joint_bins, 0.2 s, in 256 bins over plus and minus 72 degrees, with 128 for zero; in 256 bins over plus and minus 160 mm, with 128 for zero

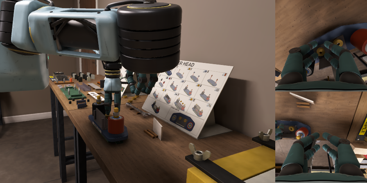R joints 80 61 -66 130 -84 104 -24, 364 -199 205, 0 0 -100, 5 -100 0, 6, tips 19 -11 131, 19 11 131, -19 11 131, -19 -11 131. L joints 90 24 -102 114 -95 79 -28, 363 22 76, 1 -1 -100, -48 -88 0, 15, tips 19 14 131, 19 -17 131, -19 -16 131, -19 16 131. Torso joints 735. Base. Camera 62 -745 334, 46 86 -21, 88 -47 3

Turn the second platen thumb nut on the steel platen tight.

128 128 128 128 128 128 128 16 128 128 128 128 128 128 128 128 128 128 128 128 128 130 128 131 124 129 156 0 128 118 123 128 144 120 128 142 120 128 112 120 128 128 128 128
